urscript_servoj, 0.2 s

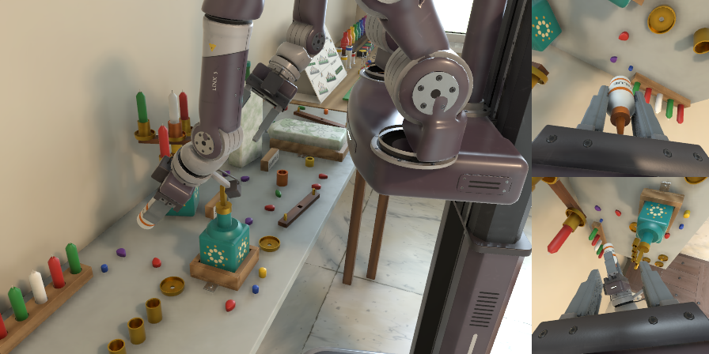R joints -22 4 39 133 -28 -42 -40, 356 3 281, 49 53 -69, -86 16 -49, 55. L joints 4 29 39 105 -27 -32 25, 495 162 176, 58 -21 -79, 6 98 -21, 35. Torso joints 809. Base. Camera 211 874 659, 10 -87 -49, -99 -12 2
servoj([-0.3755, 0.0664, 0.6817, 2.3129, -0.4839, -0.7327, -0.6926]) # right
rq_move(106) # right
servoj([0.0620, 0.5112, 0.6878, 1.8243, -0.4748, -0.5605, 0.4326]) # left
rq_move(160) # left
set_torso([0.809])
set_base([0.000, 0.000, 0.0000])

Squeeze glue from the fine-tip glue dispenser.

servoj([-0.1939, 0.1834, 0.6621, 2.2723, -0.8702, -0.9067, -0.4954]) # right
servoj([0.1881, 0.5516, 0.5566, 1.9197, -0.9892, -0.6420, 0.8293]) # left
rq_move(181) # left
set_base([0.000, 0.000, -0.0003])
